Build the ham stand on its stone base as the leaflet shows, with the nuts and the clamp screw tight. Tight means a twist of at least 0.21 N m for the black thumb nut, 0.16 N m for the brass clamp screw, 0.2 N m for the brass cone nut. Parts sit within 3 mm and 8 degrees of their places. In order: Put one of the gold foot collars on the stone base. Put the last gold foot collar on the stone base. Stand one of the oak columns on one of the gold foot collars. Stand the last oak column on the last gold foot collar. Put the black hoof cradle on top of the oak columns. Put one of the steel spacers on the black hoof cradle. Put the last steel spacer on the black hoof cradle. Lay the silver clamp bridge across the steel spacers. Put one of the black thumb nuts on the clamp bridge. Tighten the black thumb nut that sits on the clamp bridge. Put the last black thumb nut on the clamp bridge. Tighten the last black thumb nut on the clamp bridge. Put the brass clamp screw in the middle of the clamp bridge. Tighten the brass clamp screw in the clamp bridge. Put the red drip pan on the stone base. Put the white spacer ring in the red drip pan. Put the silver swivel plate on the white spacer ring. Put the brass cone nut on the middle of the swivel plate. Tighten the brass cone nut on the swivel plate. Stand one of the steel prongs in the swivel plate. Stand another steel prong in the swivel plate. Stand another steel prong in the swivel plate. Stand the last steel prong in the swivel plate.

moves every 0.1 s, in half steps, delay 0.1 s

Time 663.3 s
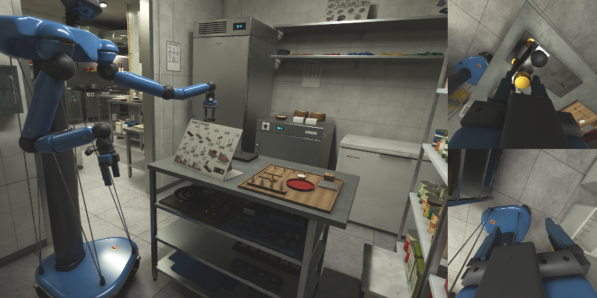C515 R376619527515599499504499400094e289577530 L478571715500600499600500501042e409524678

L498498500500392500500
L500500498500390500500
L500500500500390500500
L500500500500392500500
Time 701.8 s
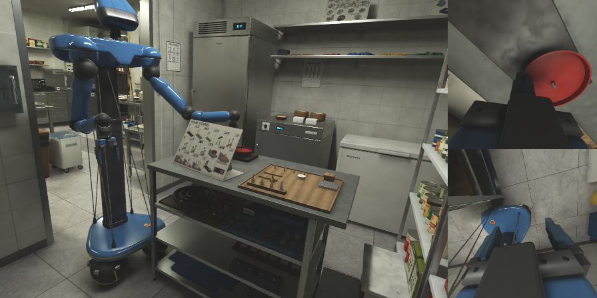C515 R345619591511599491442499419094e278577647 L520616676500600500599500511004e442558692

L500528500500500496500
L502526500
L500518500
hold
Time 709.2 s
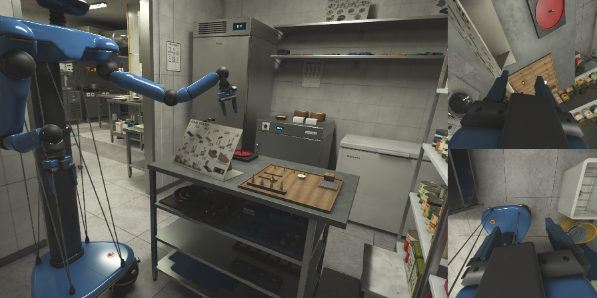C515 R337619499513599494463499407094e258577538 L512548624526597502591475534058e426528621

B520492507
B522491507
B524490508
B526490509
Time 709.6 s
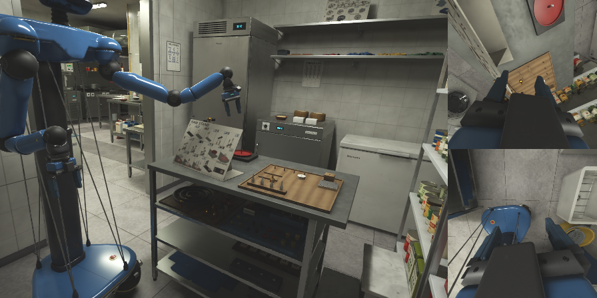C515 R345619493514599494465499406094e265577530 L518548622526597502590475536058e431528616

B527490509
B529489510
B530488511
B532487511
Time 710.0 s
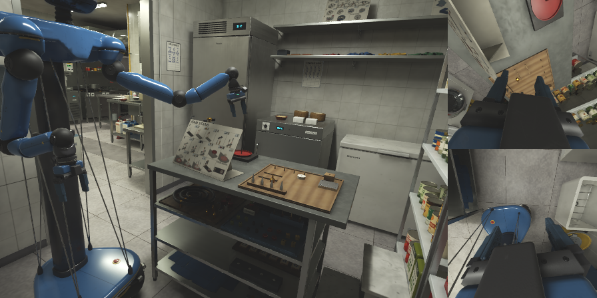C515 R357618484514599494468499405094e275577519 L526548619526597503589475539058e439528611

B533487511
B534487511
B535486512
B536486512
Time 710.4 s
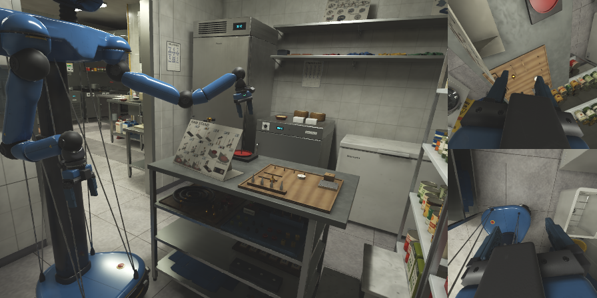C515 R371619475514599495471499404094e288577507 L535548615525597504587475542058e448528604

B537486512
B538485513
B539485514
B539485513
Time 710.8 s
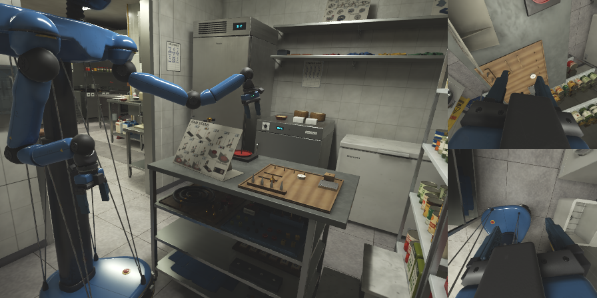C515 R387618465514599495475499403094e303577494 L545548611525597505586475545058e459528597

B539484513
B540484514
B541484514
B540484513
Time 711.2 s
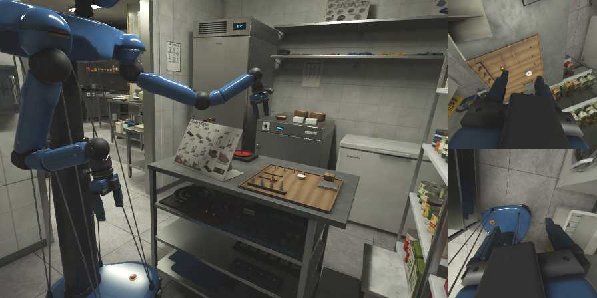C515 R405619455514599496479499402094e319577480 L557548607525597506584475549058e471528590

B540484514
B541485514
B541484514
B540484513
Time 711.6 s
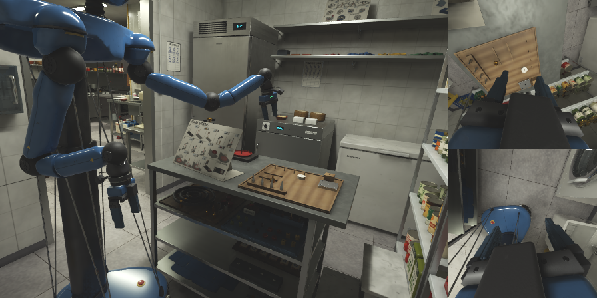C515 R423619445514599497483499401094e337577467 L568548604525597507582475552058e483528583

B540484513
B540485513
B539485514
B538485513
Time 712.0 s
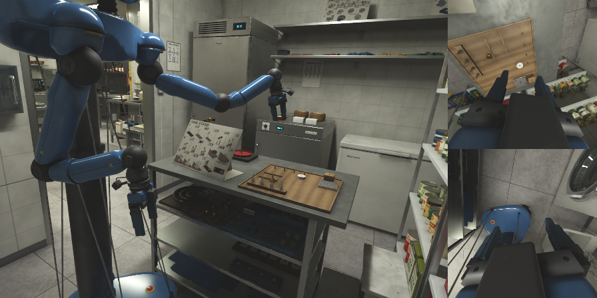C515 R441619436514599497487499401094e354577455 L580548601524597508579475556058e496528577

B538485513
B537486512
B536486512
B534486512
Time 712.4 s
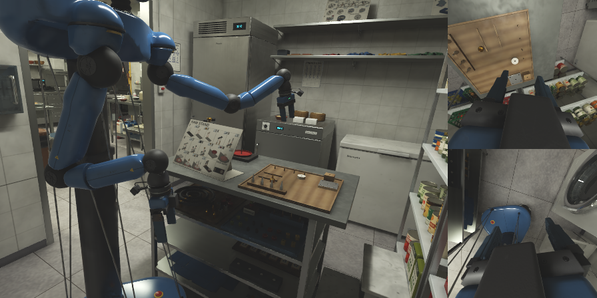C515 R459619429515599498491499400094e371577444 L591548599524597509577475559058e508528572

B533487512
B532487511
B531488510
B530488510
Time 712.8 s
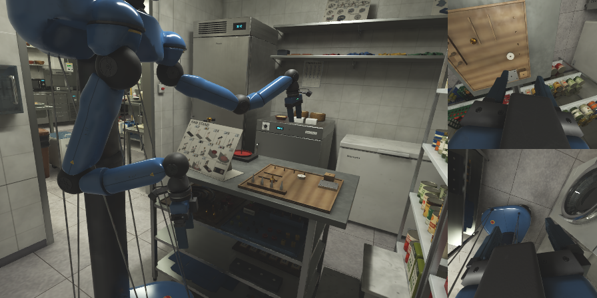C515 R475619423515599498495499400094e387577435 L601548598524597510575475561058e519528567

B529489510
B527489509
B525490508
B523491508
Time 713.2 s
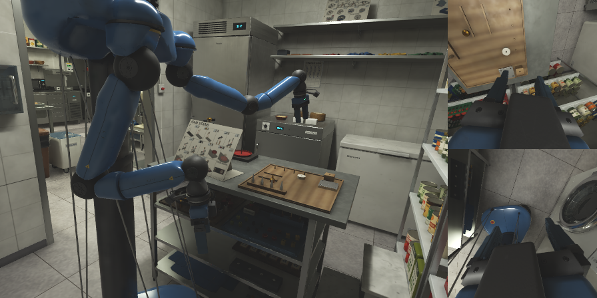C515 R488619419515599499498499400094e400577428 L610548597523597510573475564058e529528564

B522492508
B520492507
B518493506
B516494505
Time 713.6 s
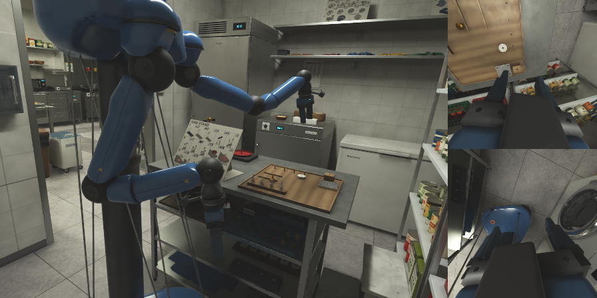C515 R499619416515599499500499400094e411577422 L616548597523597511572475565058e536528562

B514494505
B512495504
B510496503
B508497503
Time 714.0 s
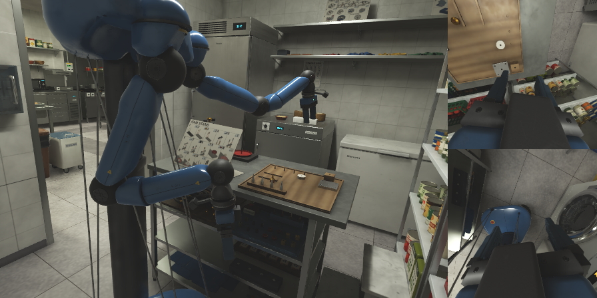C515 R505619414515599499501499400094e418577419 L620548596523597511571475566058e541528560

B506497503
B505498501
hold
hold
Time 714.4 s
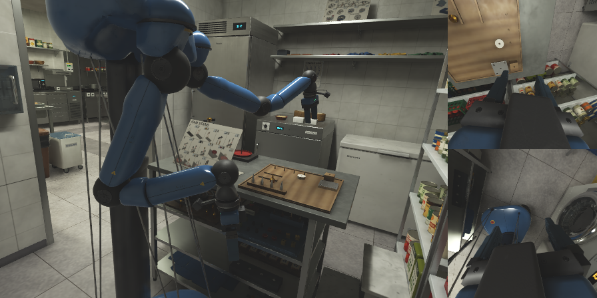C515 R508619413515599499502499400094e421577418 L621548596523597511570475567058e543528559

hold
hold
hold
hold
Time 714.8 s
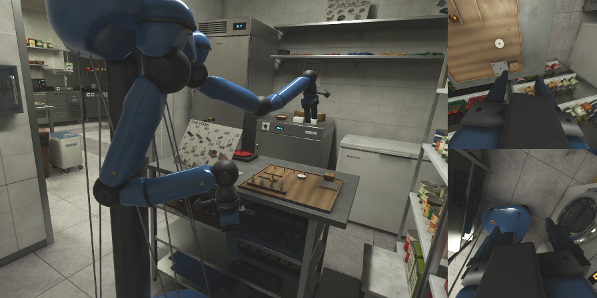C515 R508618413515599499502499400094e421577418 L621548596523597511570475567058e543528559

hold
L498516496504510502500
L496534494506520502500
L494548494508526504500
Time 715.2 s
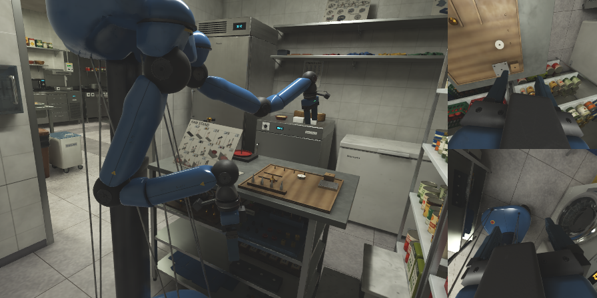C515 R508619413515599499502499400094e421577418 L621551596523597512574475562058e543529559

L494554492512532506500
L494558490512536506500
L494558490512536506500
L494558490512534506500
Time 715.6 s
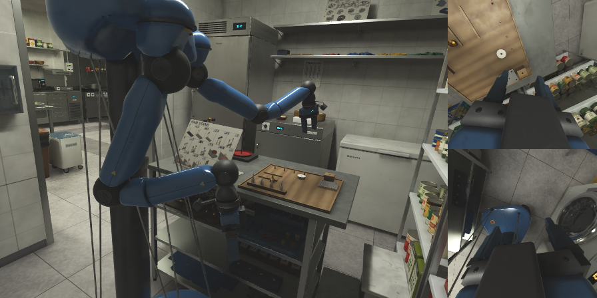C515 R508619413515599499502499400094e421577418 L620563594522597514588474540058e540537556

L494560490510534506500
L492558492510534506500
L492556492512534506500
L494556490512534506500
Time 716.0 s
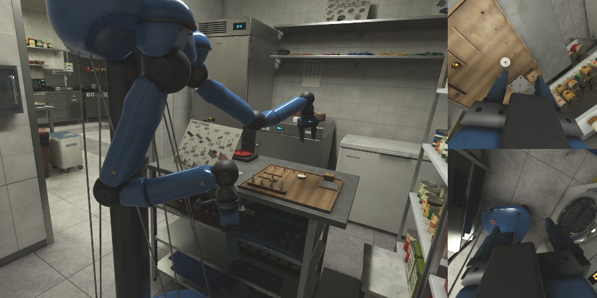C515 R508619413515599499502499400094e421577418 L618576592521596516596477513058e537545553

L494558490510534508500
L494558490510534508500
L494556492512534506500
L492556492512534506500
